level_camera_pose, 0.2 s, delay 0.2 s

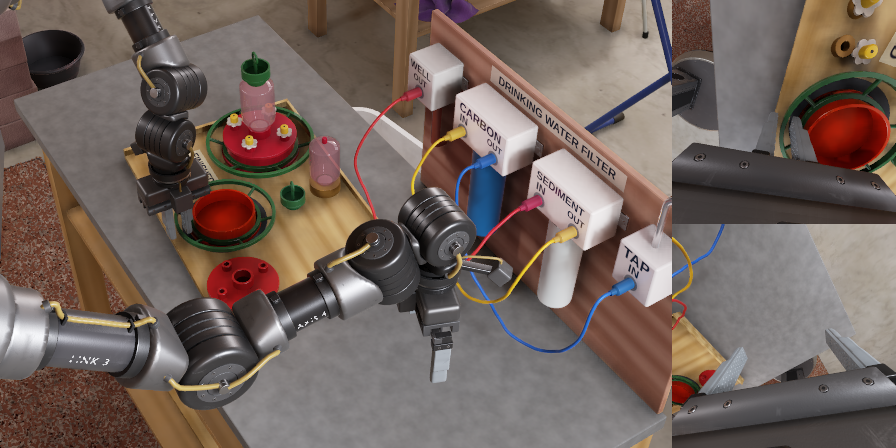R 119 1150 953, 0 100 0, 18 0 -98, 110. L -271 1351 1365, 0 100 0, 87 0 49, 19. Camera 1388, 0 70 71, 100 0 0
R530787488500600500518500402110 L432838591500600500587500549019

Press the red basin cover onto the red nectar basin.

L437826587500600500592500540019
